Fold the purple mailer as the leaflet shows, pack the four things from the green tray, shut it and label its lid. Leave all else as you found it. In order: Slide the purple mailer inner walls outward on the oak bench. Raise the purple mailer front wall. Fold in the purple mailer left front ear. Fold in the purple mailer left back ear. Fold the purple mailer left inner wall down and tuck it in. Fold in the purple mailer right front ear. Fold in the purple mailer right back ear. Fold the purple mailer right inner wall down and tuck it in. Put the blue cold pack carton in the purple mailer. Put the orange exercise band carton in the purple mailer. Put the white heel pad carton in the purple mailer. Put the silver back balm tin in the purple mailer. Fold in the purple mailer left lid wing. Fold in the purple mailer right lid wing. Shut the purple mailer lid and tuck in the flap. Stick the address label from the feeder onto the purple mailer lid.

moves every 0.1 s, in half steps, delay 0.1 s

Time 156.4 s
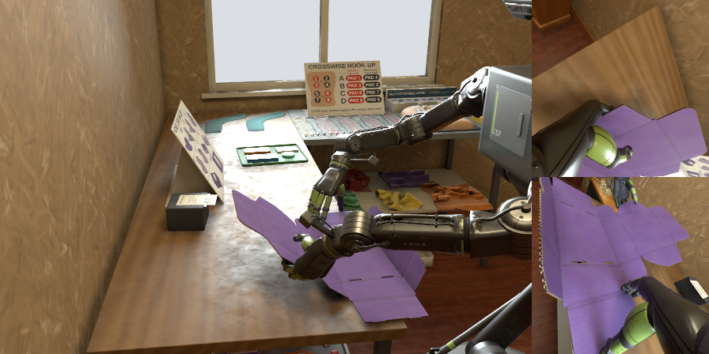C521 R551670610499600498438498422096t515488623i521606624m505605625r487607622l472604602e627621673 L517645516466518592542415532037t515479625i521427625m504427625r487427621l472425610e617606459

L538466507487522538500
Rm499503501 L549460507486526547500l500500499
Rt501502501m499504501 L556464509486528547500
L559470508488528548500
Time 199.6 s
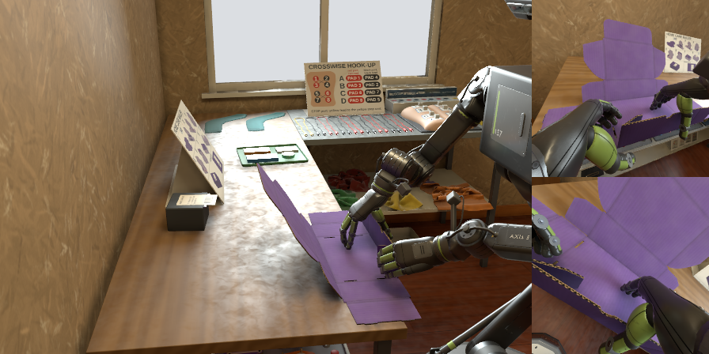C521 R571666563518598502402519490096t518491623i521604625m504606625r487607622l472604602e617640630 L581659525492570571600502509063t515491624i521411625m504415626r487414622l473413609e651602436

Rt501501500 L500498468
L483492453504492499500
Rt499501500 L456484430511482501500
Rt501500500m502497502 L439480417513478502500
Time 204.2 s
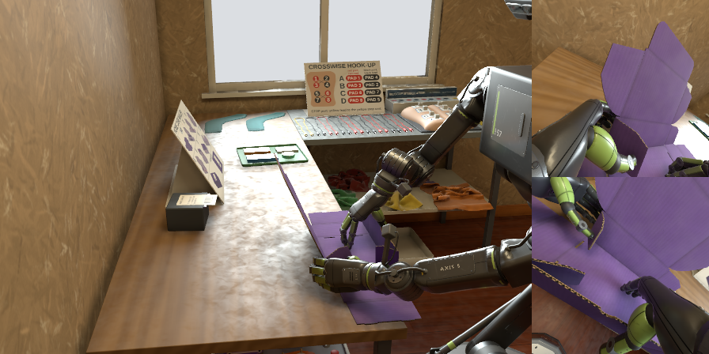C521 R571666563518598502402518490096t518490622i521604625m504606625r487607622l472604602e617640630 L541659525490534593599500511064t516493624i521415625m504415626r487414622l473412609e629611451

Rt502502501m502499502 Lt500499501
Rt503501500 L499500503t500488500i500512500m500512500r500512500l499511500
Rt502501500 L499500504t500491499
Rt497501500 Lt500491499i500512500m500512499r500512499l500509499
Rt501501500 L499498504t500503500i500505500m500513500r500513499l500509499
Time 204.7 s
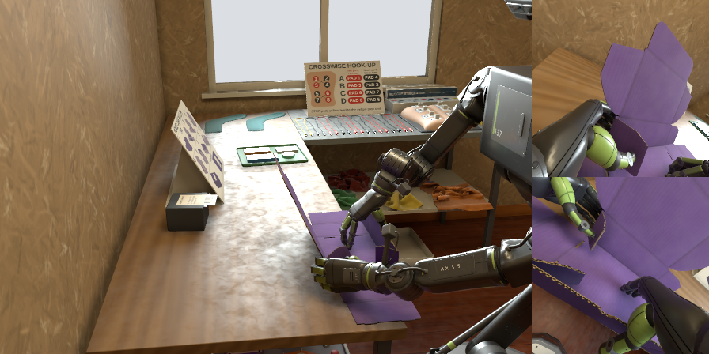C521 R571666563519598502402519490096t518491622i521604625m504607625r487607622l472604602e617640630 L541659525490534593599500511048t515486625i521423625m504424626r487423622l472422610e629611451

L500498506i500498500m500512500r500512500l500511500
Rt501501500 Lt500499500i500501500m500505500r500505500l500506500
L502498506t501481497i500509498m500498498r500499500
Rt496501500 L502498506t503465492i500518496m500501497
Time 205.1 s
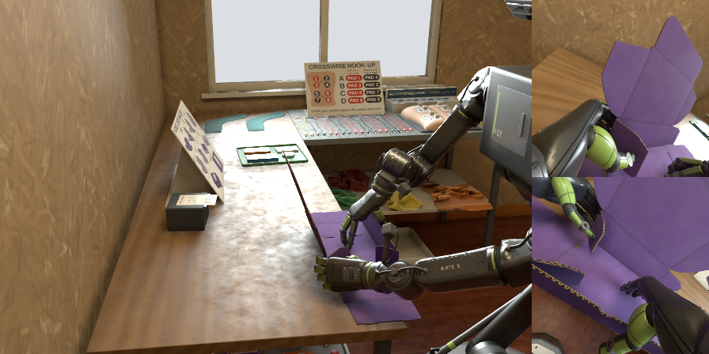C521 R571666563518598502402519491096t518491622i521604625m504606625r487607622l472604602e617640630 L541658525489534593599500511044t515488625i521425626m504435626r487436622l472432609e629611451

Rt501501501 L499498504t504460487i500521494m500507496
L499500504t503476491i500518494
L499500504t501486495i499521493m500511498r500507500l500507500
Rt500501500 Lt500493498i499519494r500509500l500508500
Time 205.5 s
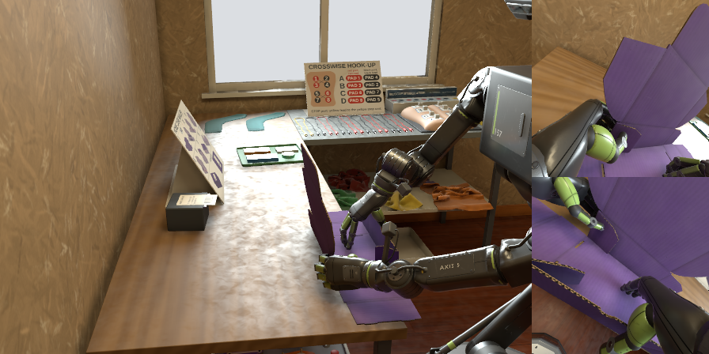C521 R571666563518598502402519490096t517490622i521604625m504606625r487607622l472604602e617640630 L541658526490534593599500511002t517455617i521439623m504439622r487434622l473432609e629612452

Rt499502500 L499500504t500488495i499521492m500508498l500507500
Rt502501500 L501500508t501486494
Rt501501500 Lt501481492i498521491m501509497r500504500l500505500
Rt500501501 L501500510i497521491m501510497r500504500
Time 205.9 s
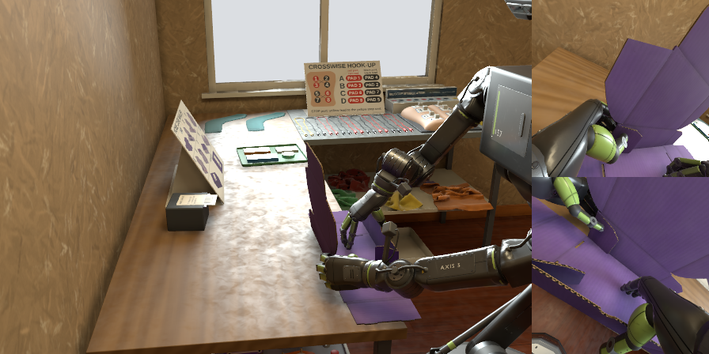C521 R571666563518598502402519490096t517490622i521604625m504606625r487607622l472604602e617640630 L541658526489534593599500512000t517458619i523443623m504444622r487442622l473440609e630612451

Lt501479491i497522491m501511497r500504500l500504500
Rt497502500 Lt501481492r500504500l500503500
Rt502502500 Lt500485494i499515494m500509496r501505498
Rm502500502 Lt499490497i497511496m500507497
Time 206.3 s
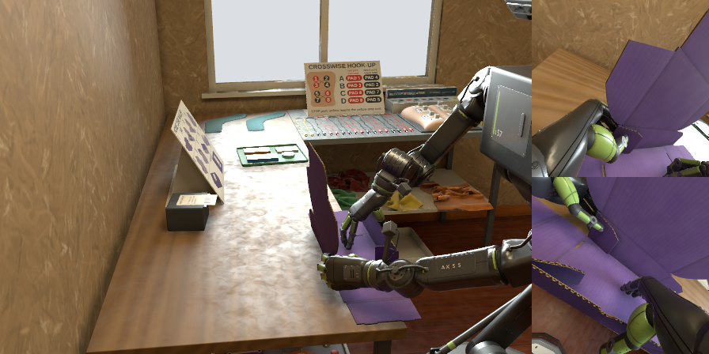C521 R571666563518598502402519490096t516491623i521604625m504606625r487607622l472604602e617640630 L541658526489534593599500512000t517460621i523444625m505445624r487446622l473445609e630612451

Rt501500500 Lt498497499i498507497m500505497r501503499
Rt499501501 L502502512t499499500i500504498m500503498r500502499
Rt497501500 L502502508t500499500i501501500m500501500r500501500
Rt502501501 L503502503t501499499i501498501m500498501r500498500l500498500
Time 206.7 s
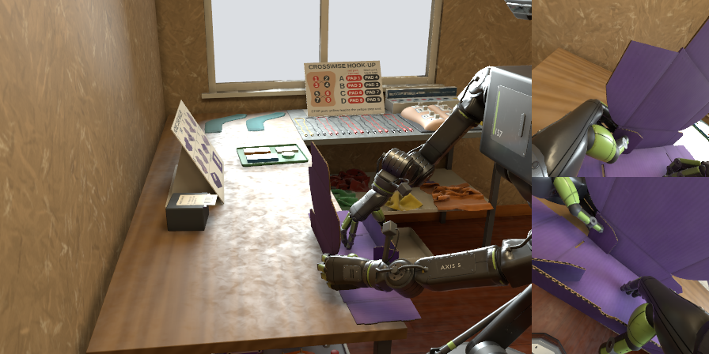C521 R571666563518598502402518491096t517490622i521604625m504607625r487607622l472604602e617640630 L541658526489534593599501512002t516463622i521445624m504446623r488447622l473446609e630612451

Rt502501500m503499502 L501502497t501500499i500496501m500496501r500496500l500496500
Rt501501500 L502502493t501503499i500494500m500493500r500492500l500494500
Rt499502500 L501500489t499520502i500483500m500483500r500476500l500477500
Rt501501500 L501500485t499538501i500472499m501468499r500467499l499474502
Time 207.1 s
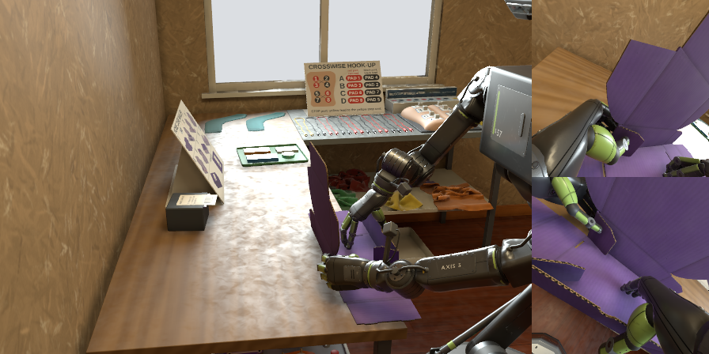C521 R571666563518598502402518490096t518490622i521604625m504607625r487607622l472604602e617640630 L542658525490534593599501511010t517464622i522439625m504441625r488442622l473442609e630611451

L501498477t499538501i499467498m500476501r500474499l500472499
Rt500501500 L501496470t499518500i499483499m500484500
Rm502500502 L501496470t499500500i500496500r500496500l501492497
Rt498501501 L503496470i500503501
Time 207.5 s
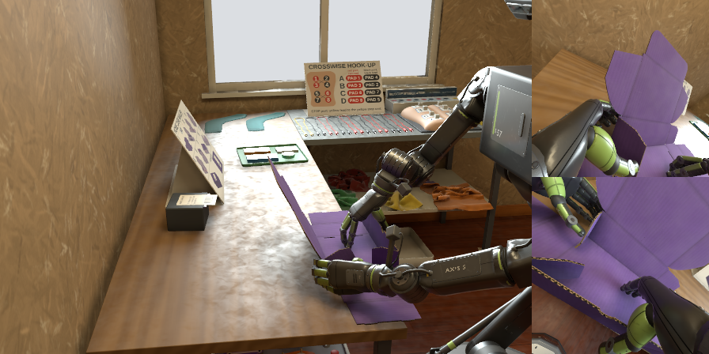C521 R571666563518598502402518491096t519491622i521604625m504606625r487607622l472604602e617640630 L542658521489534593599500511079t515503624i521406624m504412625r487410621l472411609e631610449

Rt496501501 L502496468
Rt501500501 L507494464498498501500l499497499
L525490441493488498500
Rt502502501 L545486420491476497500
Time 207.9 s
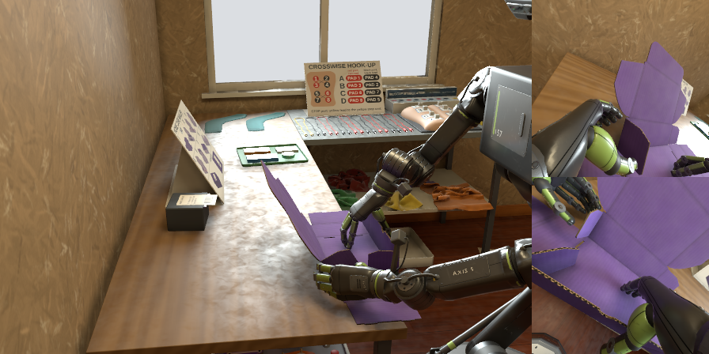C521 R571666563518598502402518491096t516490622i521604625m504607625r487607622l472604602e617640630 L543657513489535593599501512074t515498624i521409625m504409625r487409622l473410609e633607446

Rt498503501m501499502 L562488421491474499500
Rt501502501 L572492438493476498500
Rt499502500 L569496465495482497500
L561502488497488499500
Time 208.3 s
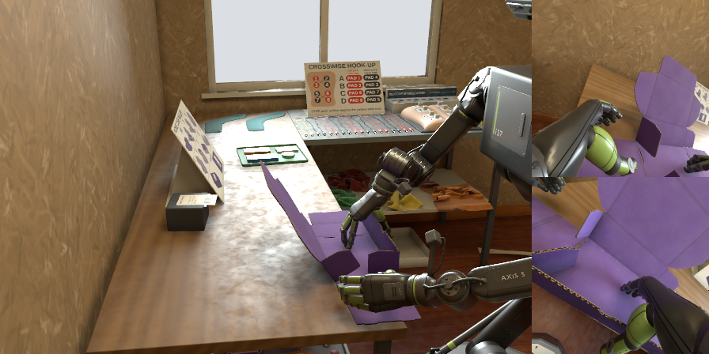C521 R571666563518598502402518490096t516490623i521604625m504607626r487607622l472604602e617640630 L556655497473541587596500529074t515497624i521409625m504409625r487409622l473409608e654604436

Rt502501500 L556504498497490499500
Rt503500500m502499501 L558504496497490499500
Rt502500500 L559502495497490499500
Rt498501500 L561504495497488499500
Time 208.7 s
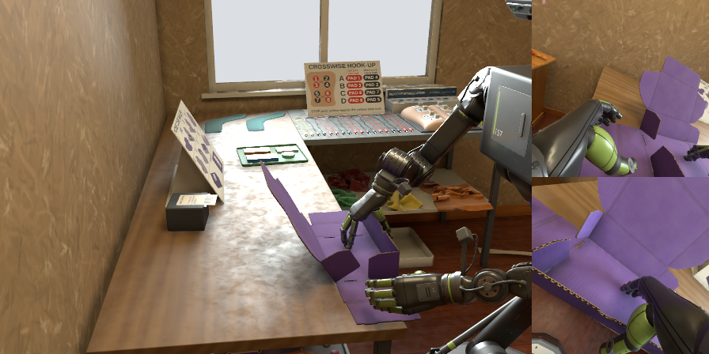C521 R571666563518598502402518490096t517491623i521604625m504607626r487607622l472604602e617640630 L569655495466543584593500537074t515497624i521409625m504409625r487409622l473409608e671608436

Rt501502501 L561504495497488499500
Rt500502501m502498502 L570508494497488499500
Rt499502501 L582510492497486499500
Rt499502500 L585526489497488499500
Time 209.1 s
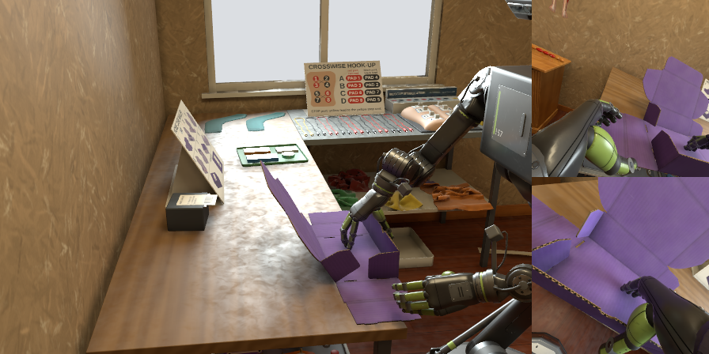C521 R571666563519598502402519490096t518490622i521604625m504608625r487607622l472604602e617640630 L583656493460546579589500545074t515497624i521409625m504409625r487409622l473409608e691612440

Rt502502500m502497502 L573550487497490499500
Rt500501500 L549572490
Rt502501500m502496502 L520588496
Rt500501500 L482580502
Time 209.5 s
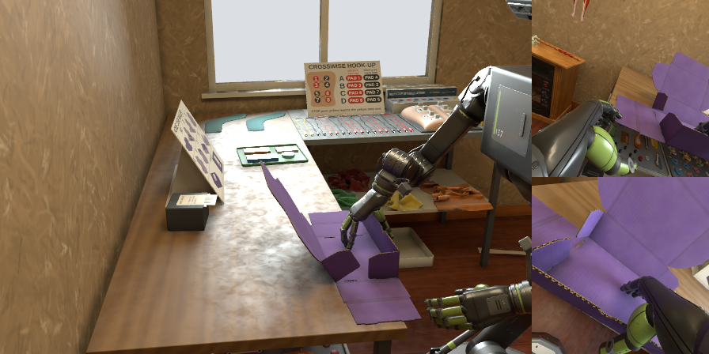C521 R571666563519598502402519490096t518491622i521604625m504608625r487607622l472604602e617640630 L599666490454547575586501552074t515497624i521409625m504409625r487409622l473409608e708614449

L444556508
Rt496502501 L440528509
Rt501502501m503495503 L466510505
Rt501502501
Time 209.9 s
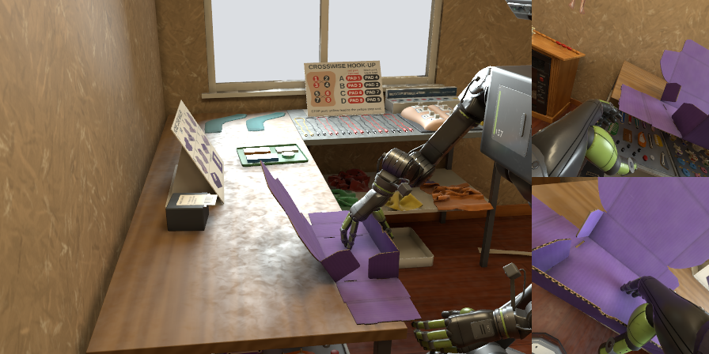C521 R571666563518598502402519491096t518490622i521604625m504607625r487607622l472604602e617640630 L591678491454547576586501551074t515497624i521409625m504409625r487409622l473409608e698624451

hold
Rt498503501
Rt501502500
Rm502495502
Rt499502500 L496500501
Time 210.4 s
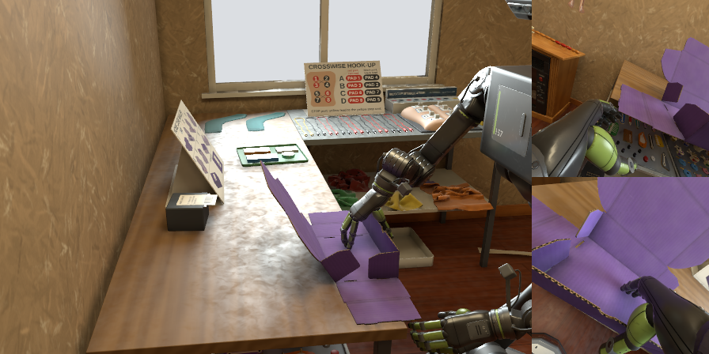C521 R571666563518598502402518491096t518490622i521604625m504607625r487607622l472604602e617640630 L590679491454547575586501552074t515497624i521409625m504409625r487409622l473409608e698624451

Rt500501501m502495502
Rm502495502 L496500501
Rt500502501
Rt499503500
Rm502494502
Rt501501500
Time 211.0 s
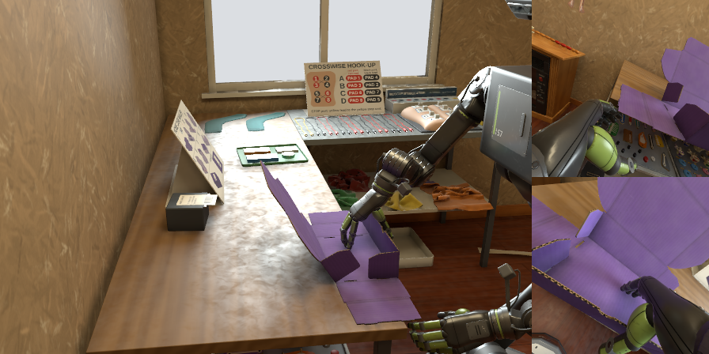C521 R571666563518598502402518490096t518491622i521604625m504607625r487607622l472604602e617640630 L590679491454547575586501552074t515497624i521409625m504409625r487409622l473409608e698624451

hold
Rt500501501
Rt499503501
Rt496503501
Rt502503501
Rt501502501m502493503
Lt500501500i500499500m500498500r500498500l500497499
Rt499503501 L496474501502504499500t500513499i500487499m500487500r500487500l500490495
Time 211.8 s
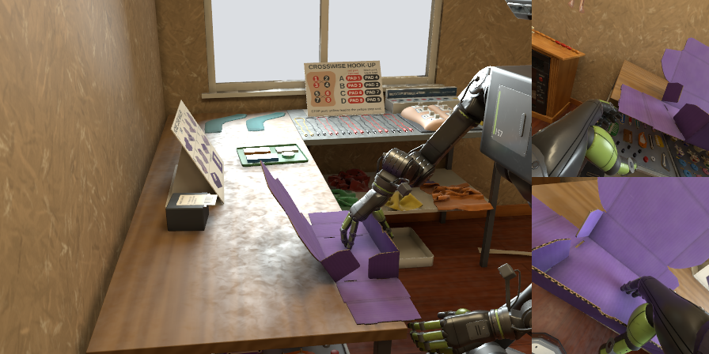C521 R571666563518598502402519491096t518489622i521604625m504607625r487607622l472604602e617640630 L590679491454547575586501552074t515497624i521409625m504409625r487409622l473409608e698624451

Rt502502501 L497436503503508501500t500515499i500485499m500485500r500488500
Rt502502501 L492416509503514501500m500489500r500492500
Rt500502500 L487412517504522501500i500496499r500495500l499494497
L473418528505528503500l499494497
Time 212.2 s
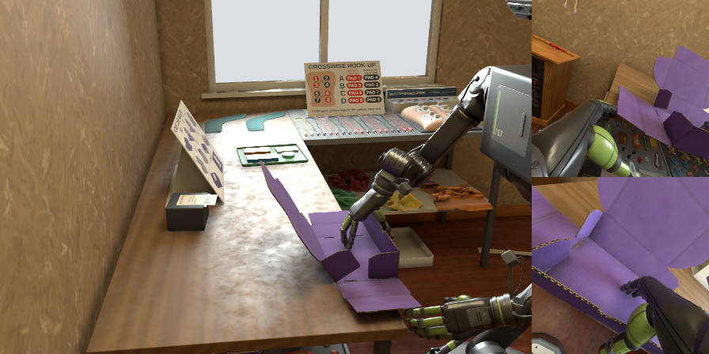C521 R571666563518598502402518490096t517490623i521604625m504607625r487607622l472604602e617640630 L590668492458546579588501547096t514512623i521394624m504395625r487397622l474402606e696616445

Rt501502500m502493502 L464428539508528504500l499495497
L461444542507526502500
Rt500502501 L462460540507522502500e432470480
Rt499503501 L464468537507520502500i501498499e441488492
